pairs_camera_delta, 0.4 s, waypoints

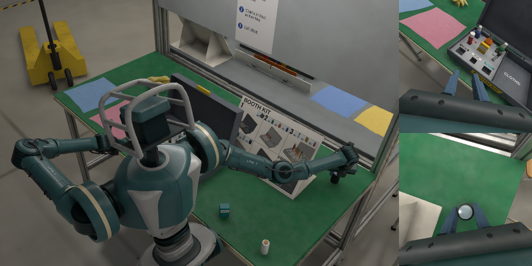R 601 177 1701, 8 43 90, 97 15 -16, 35. L -324 52 1699, 26 6 96, 95 17 -27, 30. Base. Camera 2094, 1 -76 -65

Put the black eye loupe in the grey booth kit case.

R: position x=-1 y=-38 z=-121 rotation rx=+0.1 ry=+0.0 rz=+0.0 grip=-4 | L: position x=+0 y=+0 z=+0 | base forward=+0 left=+0 turn_left=+0.0
